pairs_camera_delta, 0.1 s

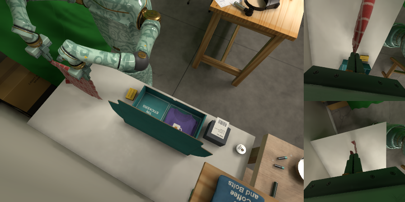R -557 -233 941, -2 38 92, 48 -81 35, 2. L -334 -121 896, -2 39 92, 47 -81 35, 2. Base. Camera 1864, 2 -39 -92

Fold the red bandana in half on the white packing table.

R: position x=+0 y=+1 z=+0 grip=-2 | L: position x=+0 y=+1 z=+0 grip=-2
